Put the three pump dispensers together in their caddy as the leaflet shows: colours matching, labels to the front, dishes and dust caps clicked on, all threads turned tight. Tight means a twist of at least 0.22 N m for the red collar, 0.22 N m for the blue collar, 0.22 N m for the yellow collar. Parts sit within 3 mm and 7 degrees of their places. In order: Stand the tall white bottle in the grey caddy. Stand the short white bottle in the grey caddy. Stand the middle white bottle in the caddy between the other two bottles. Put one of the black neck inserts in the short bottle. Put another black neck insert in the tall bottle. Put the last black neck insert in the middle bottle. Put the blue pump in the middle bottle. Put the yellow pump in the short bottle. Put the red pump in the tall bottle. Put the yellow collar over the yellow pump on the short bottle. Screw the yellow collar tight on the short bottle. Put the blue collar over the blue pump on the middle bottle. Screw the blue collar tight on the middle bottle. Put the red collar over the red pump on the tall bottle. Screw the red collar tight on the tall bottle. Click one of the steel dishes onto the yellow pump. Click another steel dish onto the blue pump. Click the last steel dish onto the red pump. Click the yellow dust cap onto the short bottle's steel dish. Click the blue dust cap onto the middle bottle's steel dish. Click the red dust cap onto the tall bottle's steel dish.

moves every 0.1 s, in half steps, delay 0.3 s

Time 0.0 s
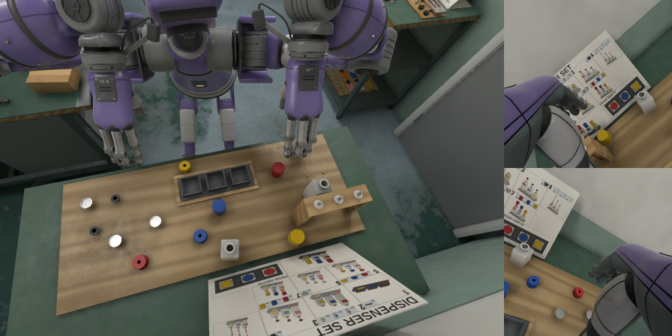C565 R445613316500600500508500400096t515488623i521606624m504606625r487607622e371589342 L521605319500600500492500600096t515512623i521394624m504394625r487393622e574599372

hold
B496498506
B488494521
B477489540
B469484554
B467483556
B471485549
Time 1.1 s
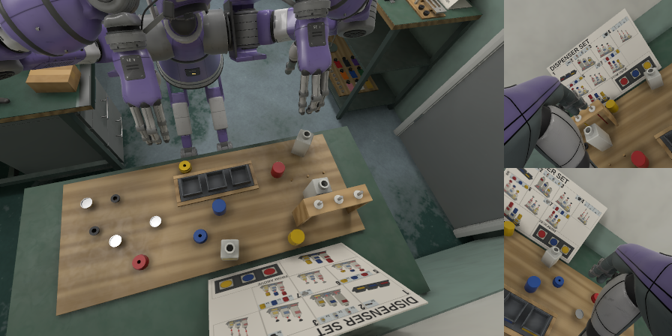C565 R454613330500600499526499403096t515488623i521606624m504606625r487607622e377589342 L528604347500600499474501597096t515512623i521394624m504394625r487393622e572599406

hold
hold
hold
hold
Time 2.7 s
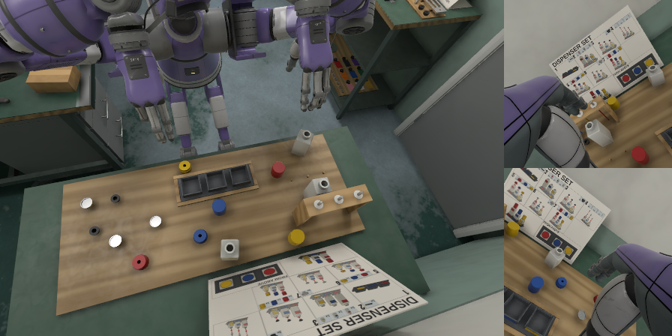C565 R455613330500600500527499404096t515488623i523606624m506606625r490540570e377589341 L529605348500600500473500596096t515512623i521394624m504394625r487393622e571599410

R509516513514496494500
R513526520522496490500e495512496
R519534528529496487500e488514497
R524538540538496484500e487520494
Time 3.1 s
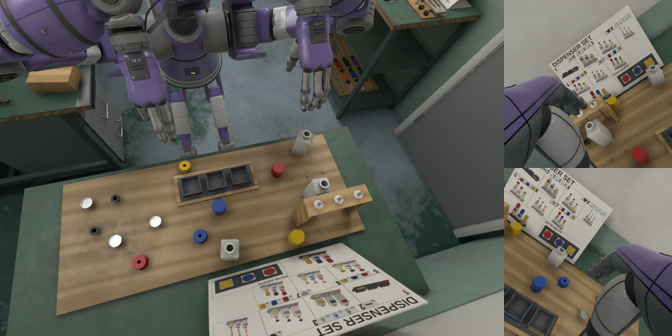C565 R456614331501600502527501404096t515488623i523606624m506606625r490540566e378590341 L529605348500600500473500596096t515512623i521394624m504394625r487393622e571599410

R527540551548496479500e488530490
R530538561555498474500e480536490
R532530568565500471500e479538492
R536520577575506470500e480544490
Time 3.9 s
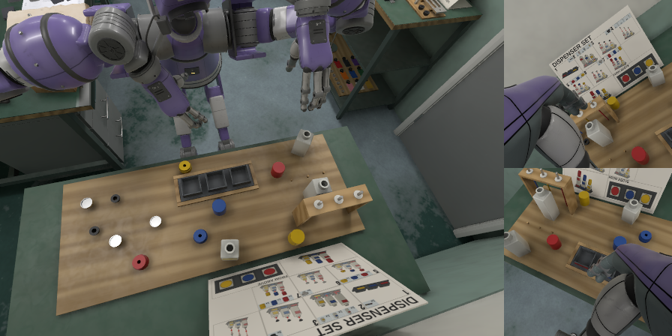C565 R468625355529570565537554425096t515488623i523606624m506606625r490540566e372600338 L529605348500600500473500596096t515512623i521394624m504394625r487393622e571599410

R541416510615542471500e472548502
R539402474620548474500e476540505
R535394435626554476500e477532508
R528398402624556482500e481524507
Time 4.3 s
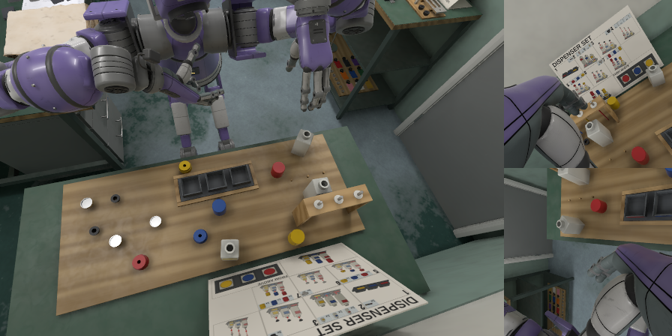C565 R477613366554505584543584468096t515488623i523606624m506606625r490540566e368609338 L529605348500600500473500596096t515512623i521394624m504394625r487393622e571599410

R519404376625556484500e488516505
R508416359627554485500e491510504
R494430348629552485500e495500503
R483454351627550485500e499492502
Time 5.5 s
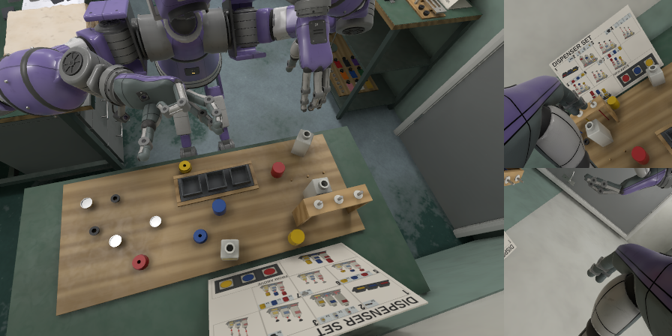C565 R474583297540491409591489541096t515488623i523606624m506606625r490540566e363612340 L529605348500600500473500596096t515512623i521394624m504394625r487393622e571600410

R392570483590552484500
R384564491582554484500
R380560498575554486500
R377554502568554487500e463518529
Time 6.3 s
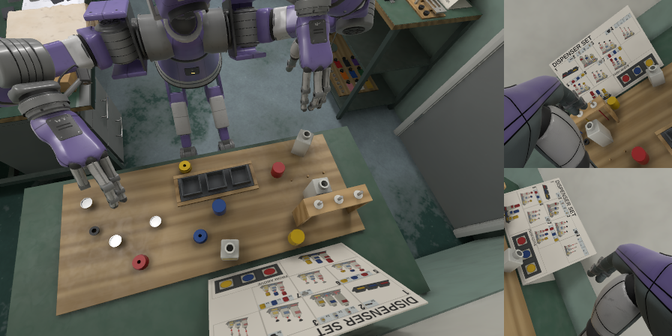C565 R428615290497592462572476435096t515488623i523606624m506606625r490540566e354614347 L529605348500600500473500596096t515512623i521394624m504394625r487393622e571599410

R433522516529528494500
R450516513520520495500
R472508509513512498500
R489504503
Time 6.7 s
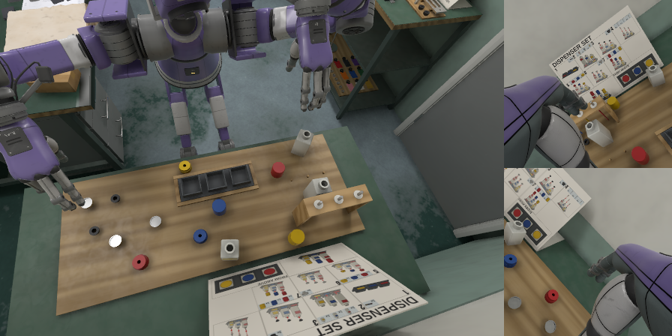C565 R409623294499600492549494413096t515488623i523606624m506606625r490540566e347617354 L529605348500600500473500596096t515512623i521394624m504394625r487393622e571599410

hold
hold
hold
hold
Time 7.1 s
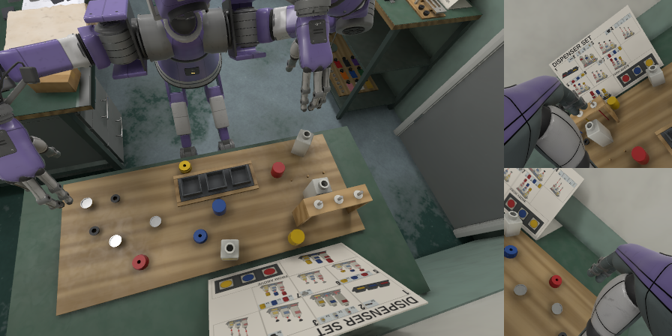C565 R404625296500600500543500410096t515488623i523606624m506606625r490540566e345618357 L529605348500600500473500596096t515512623i521394624m504394625r487393622e571599410

Li501500500r500507501
Li502500500m501500500r500533498
Lm502500500r502561474
Li502500500r502553453
Lr504527452
Lr501506475
hold
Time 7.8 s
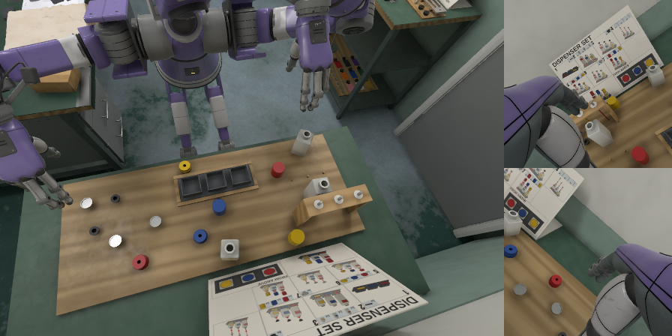C565 R404625296500600500543500410096t515488623i523606624m506606625r490540566e345618357 L529605348500600500473500596096t515512623i523395624m505394625r486433616e571599410

Lr500500495
L504506495501506498500t500495501i500508501m500505500
L513516485499520496500t500490501i500514501m500511500
L524528476498534491500t500489501i500513500m500512500
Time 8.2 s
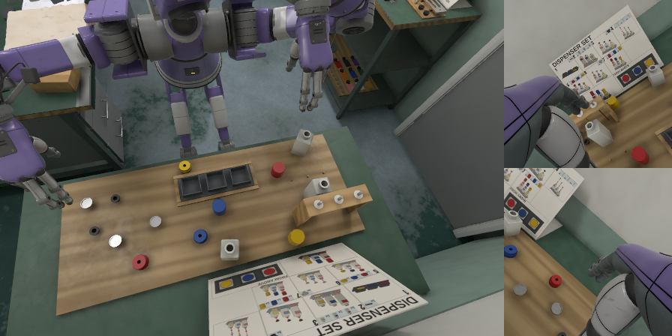C565 R404625296500600500543500410096t515488623i523606624m506606625r490540566e345618357 L529605348500600500473500596096t515512623i524395624m506394625r490460570e571599410

L532540468498548487500t500487500i500511500m500512500
L536550463498558485500t500488500i500505500m500512500
L536554461498562485500t500495500i500505500m500505500
L536556461498564485500t500499500i500501500
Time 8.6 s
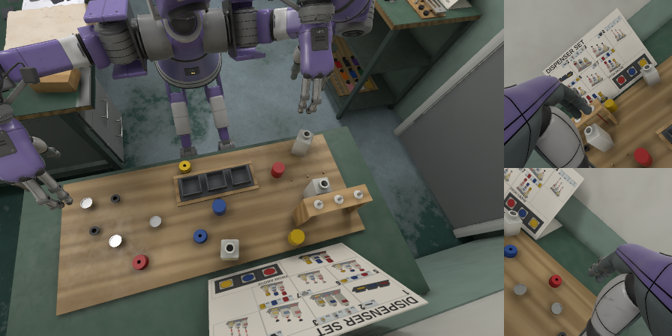C565 R404625296500600500543500410096t515488623i523606624m506606625r490540566e345618357 L531608345503600499486501599082t515503624i524408625m506404625r490460566e572603411

L536556463496562484500t500492500i500504500m500503500r500500499e509530513
L535556464494562486500t500499500i500501500m500502500r501500500
L535556466491562487500t500495500i500503500m500503500r501500500
L534556468489562488500t500502500i500499500m501500500r500500501
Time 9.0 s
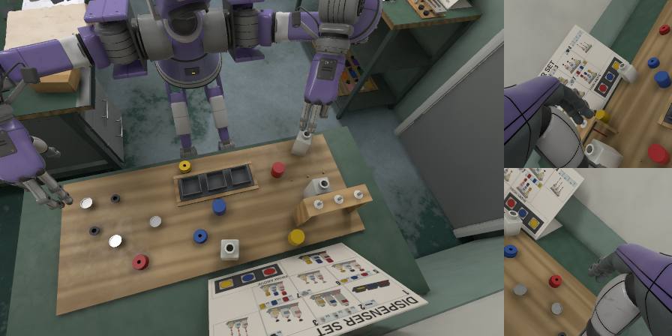C565 R404625296500600500543500410096t515488623i523606624m506606625r490540566e345618357 L539618337513599495529501596065t515493624i524415625m506413625r490460566e576612413

L534558468486562490500t500501500i500499500
L536558469484562489500
L536556469486562490500
L534558468486562490500
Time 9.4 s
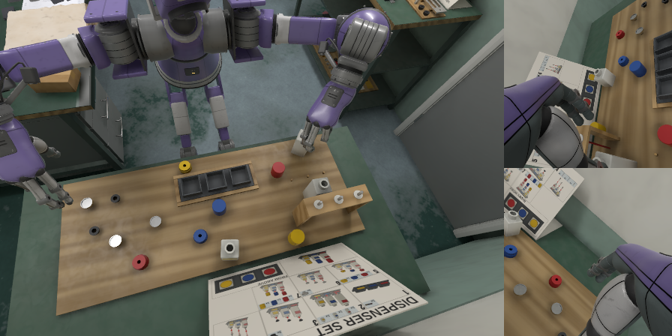C565 R404625296500600500543500410096t515488623i523606624m506606625r490540566e345618357 L546630330517597483567501574058t515489624i524417625m506416625r491460566e577618415

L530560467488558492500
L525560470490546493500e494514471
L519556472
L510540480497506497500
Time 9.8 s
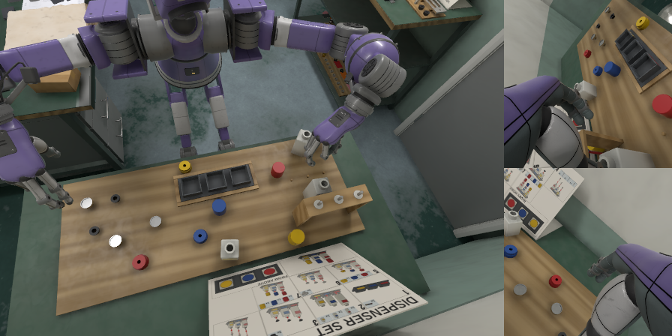C565 R404625296500600500543500410096t515488623i523606624m506606625r490540566e345618357 L553642322512594467592502539060t515490624i524416625m507415625r490460566e577624412

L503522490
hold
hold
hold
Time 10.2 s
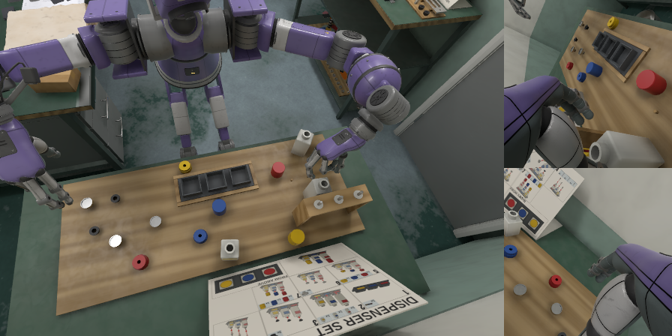C565 R404625296500600500543500410096t515488623i523606624m506606625r490540566e345618357 L557653317507592460598500519060t515490624i524416625m507415625r490460566e576627407

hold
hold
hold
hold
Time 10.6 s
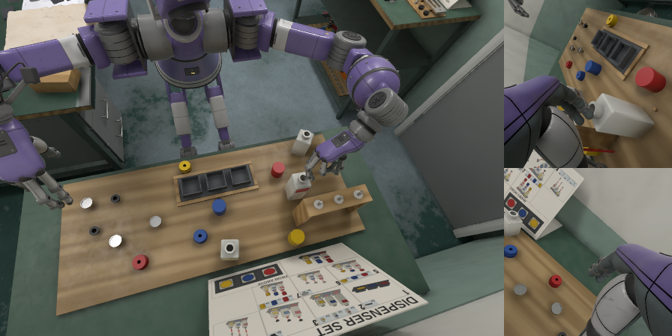C565 R404625296500600500543500410096t515488623i523606624m506606625r490540566e345618357 L557653316508591460598500519060t515490624i524416625m507415625r490460566e576627407

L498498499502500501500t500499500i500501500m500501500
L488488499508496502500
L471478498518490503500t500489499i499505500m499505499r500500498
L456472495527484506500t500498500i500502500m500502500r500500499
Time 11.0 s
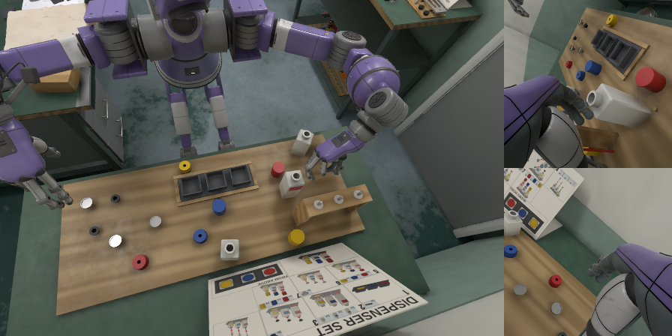C565 R404625296500600500543500410096t515488623i523606624m506606625r490540566e345618357 L557653316508591460598500519060t515490624i524416625m507415625r490460566e576627407

L442474493536478511500t500493500i500505500m500504500
L438490492538476511500t500502500i500501500m500501500r500500501
L438510492536478513500m500501500
L457524496528482510500i500499500
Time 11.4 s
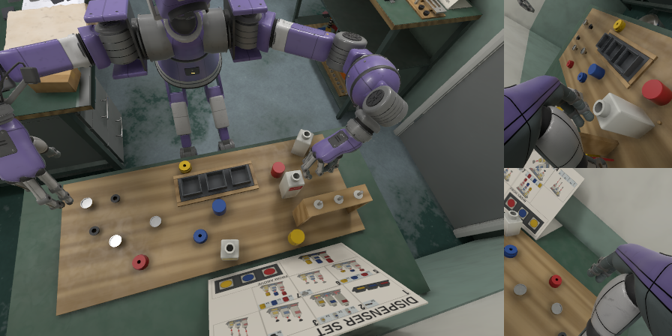C565 R404625296500600500543500410096t515488623i523606624m506606625r490540566e345618357 L552650316507595471597500525050t515484624i523419625m506419625r490460565e574625402

L478528498519488508500
L492520500509494505500
hold
hold
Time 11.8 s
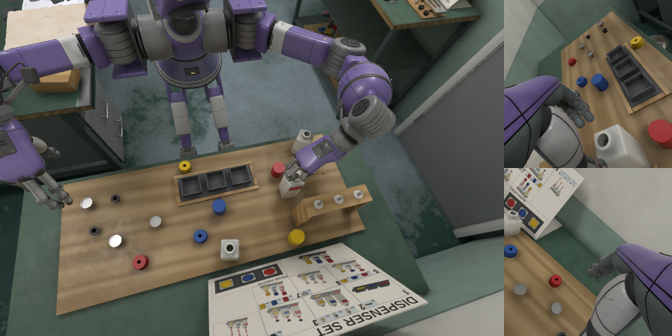C565 R403625296500600500543500410096t515488623i523606624m506606625r490540566e345618357 L540651316502600496592500540051t515486624i523420625m506420625r490460566e571623394

hold
L500510500t500495500i500505500m500505500
L500518500498500499500
L500524500t500495500i500505500m500505500e504504507
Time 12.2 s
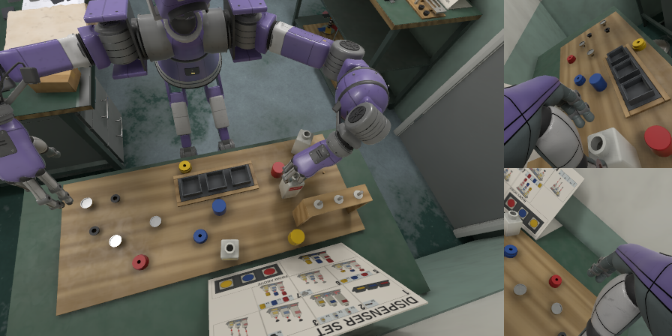C565 R404625296500600500543500410096t515488623i523606624m506606625r490540566e345618357 L539653316500600501591500542051t515486624i524420625m506420625r490460566e570624393

L500524500t500496500i500505500m500505500e504504509
L500518500t500497500i500505500m500505500
L500512500t500497500i500505500m500505500
Lt500497500i500505500m500505500
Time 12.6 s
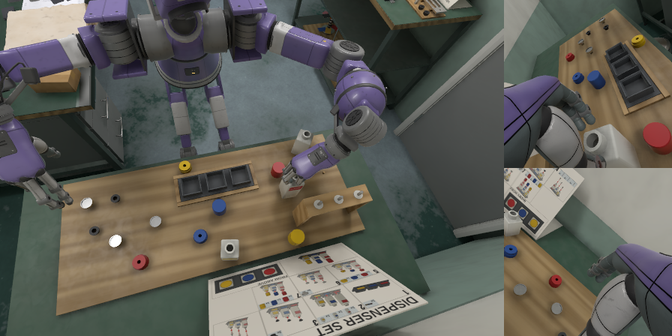C565 R404625296500600500543500410096t515488623i523606624m506606625r490540566e345618357 L539657316500600500591500542040t515481624i524426625m506426625r490460566e571625394

Lt500496500i500505500m500505500
Lt500496500i500505500m500505500
Lt500496500i500505500m500505500
Lt500496500i500505500m500505500
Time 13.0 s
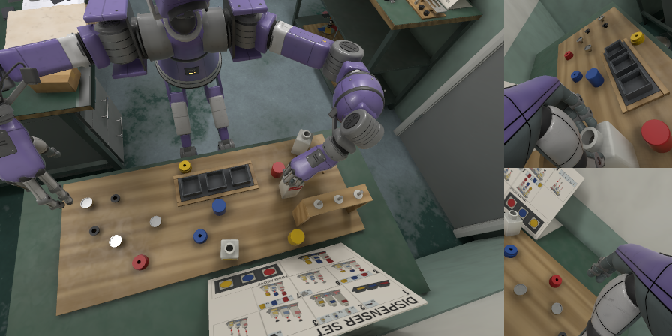C565 R404625296500600500543500410096t515488623i523606624m506606625r490540566e345618357 L539659316500600500591500542030t515477624i524432625m506432625r490460566e571626394

L500496500500498500500t500501500i500505500m500499500
L499472502500488500500t500497499i500502499m500502499
L498448501500474500500t501488497i499505498m500505498r500500498
L489440503500458500500t501482495i499506497m499508497r500500497
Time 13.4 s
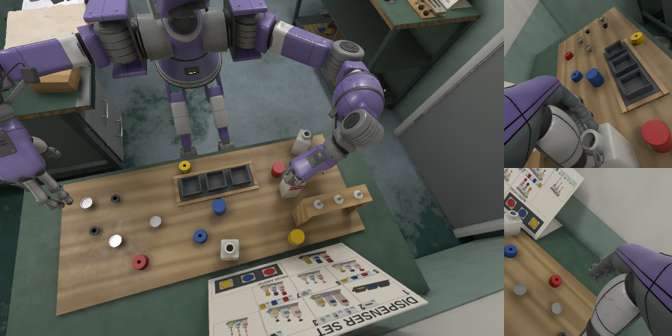C565 R404625296500600500543500410096t515488623i523606624m506606625r490540566e345618357 L539659316500600500591500542022t515475625i524438626m506437626r490460566e571626394

L482448503500446500500i499507498r500500497
Re500502500 L477458506500438500500t501485496r500500497e511472534
L477468506500436500500t501483496i498508498m500508497r500500497
L475472507499434502500t502481495i498510497m500509496r500500497
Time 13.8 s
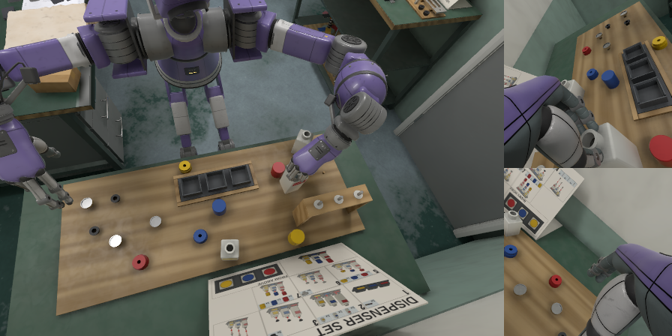C565 R404625296500600500543500410096t515488623i523606624m506606625r490540566e345618357 L538649317500600500579500561020t515473624i524438625m506437625r490460564e572623397

L473474507499434502500m500510496r500500497
L472478509500432500500t502481494r500499497
L469482508500434500500
L467486507500432500500e487466482
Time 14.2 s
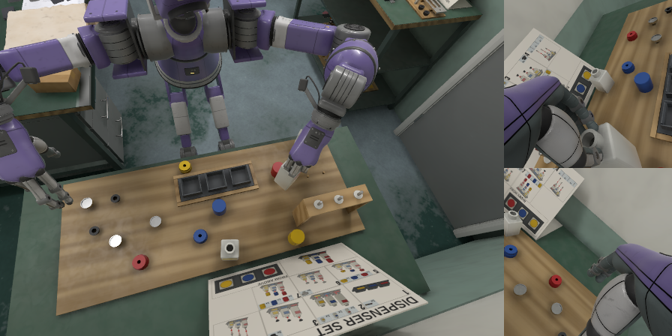C565 R404625296500600500543500410096t515488623i523606624m506606625r490540566e345618357 L533643318500600500549500587019t515472624i524438626m506437625r490460560e574618403

L464492508500432500500r500499498
L466496509500432500500
L469500508499434502500
L469502508500432500500
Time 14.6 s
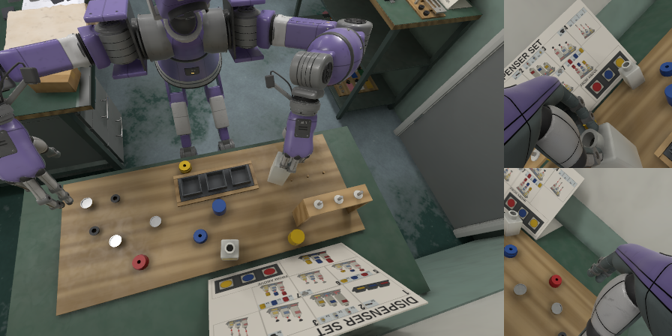C565 R404625296500600500543500410096t515488623i523606624m506606625r490540566e345618357 L527640319500600500504500600019t516472624i524438625m506438625r490459558e572613401

L469504508500432500500e458466444
L469504508500434500500e452468442
L469506506500434500500e446466443
L469508506500434500500e438458447
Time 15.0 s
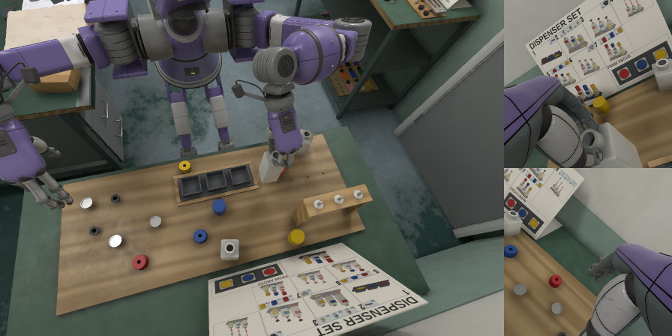C565 R404625296500600500543500410096t515488623i523606624m506606625r490540566e345618357 L520639321500600500452500588019t516472624i524438625m506438625r490458556e567606392

L469508508500432500500e436448456
L471508508500432500500e432450462
L471508508500434500500e430452467
L471510506502434501500e427454471
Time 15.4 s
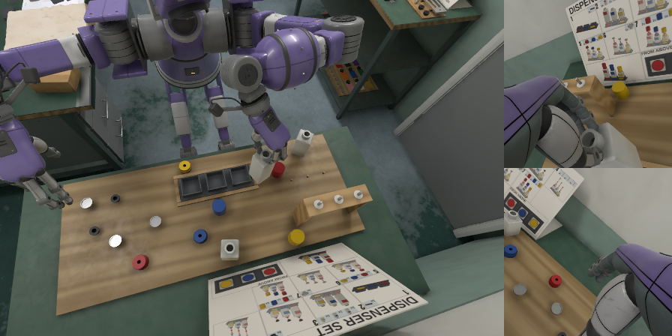C565 R404625296500600500543500410096t515488623i523606624m506606625r490540566e345618357 L515641322500600499421500561019t516472624i524438625m506438625r490458556e556599381

L471508506500434500500e431462474
L471510506500434500500e432468476
L471510508500434500500e436478477
L471510506500436500500e439480482
